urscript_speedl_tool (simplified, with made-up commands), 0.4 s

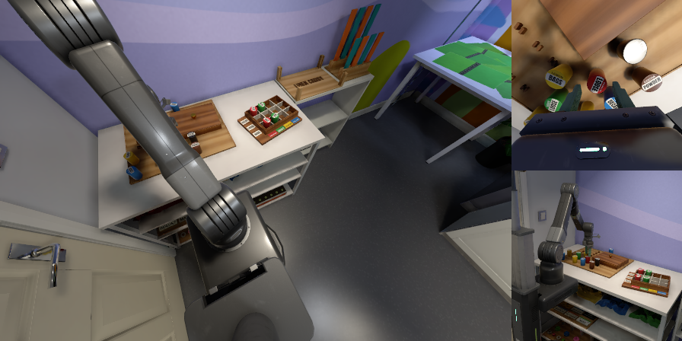R -406 630 554, 0 100 1, 99 0 -12, 58. Base. Camera 720, 0 86 51, 100 0 0

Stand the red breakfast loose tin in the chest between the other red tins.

speedl(in_tool([-0.001, 0.000, 0.061, 0.00, 0.00, 0.00]), a=5)
rq_move(120)
set_base([0.000, 0.000, 0.000])
